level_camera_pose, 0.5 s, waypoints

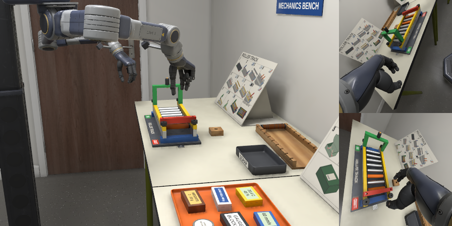R 31 303 1371, 0 100 0, 48 0 88, 70, tips 15 4 124, 24 89 126, 7 89 125, -10 40 66, -21 39 60. L -218 358 1845, -1 100 -1, -85 0 52, 30, tips 15 -25 124, 24 -69 125, 7 -69 125, -10 -40 66, -22 -39 59. Base. Camera 511, 0 28 96, 100 2 0
R508576593500600500548500588070t500500500i500500500m500500500r500500500l500500500 L445590711499600499415500552030t500500500i500500500m500500500r500500500l500500500 B500500500

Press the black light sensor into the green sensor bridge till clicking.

R510577575500600500536500593070 Lt500501500i500499500m500501501
